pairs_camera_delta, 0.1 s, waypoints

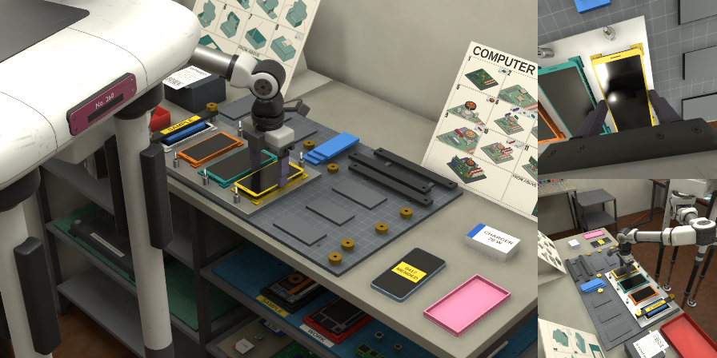R 0 -13 1919, 2 84 54, 69 38 -61, 71. Base. Camera 1929, -2 -84 -54

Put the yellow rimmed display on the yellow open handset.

position x=+1 y=+4 z=+4 rotation rx=+0.2 ry=-0.5 rz=-0.4 grip=-5 | base forward=+0 left=+0 turn_left=+0.0
